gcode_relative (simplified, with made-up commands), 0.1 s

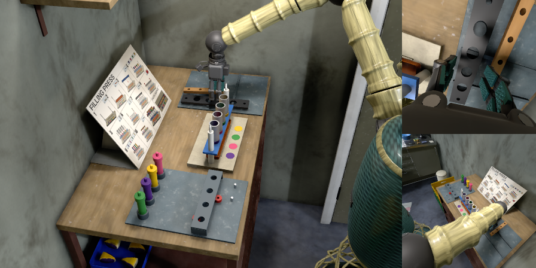R 742 -443 71, 0 2 -100, 5 -100 -2, 62. Camera 405 997 1140, 21 -72 -66, -97 -25 -3

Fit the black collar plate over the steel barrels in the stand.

G91 G1 X-0.7 Y-0.2 Z-0.1 A-0.1 B0.0 C-0.2 S61.5
